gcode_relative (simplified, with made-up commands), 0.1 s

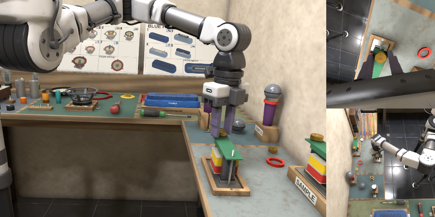R 660 -42 98, 0 0 -100, 97 25 0, 33. Base. Camera 316 -563 329, 32 90 -29, 94 -32 5

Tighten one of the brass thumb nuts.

G91 G1 X0.4 Y0.2 Z-0.1 A0.0 B0.0 C0.0 S0.1
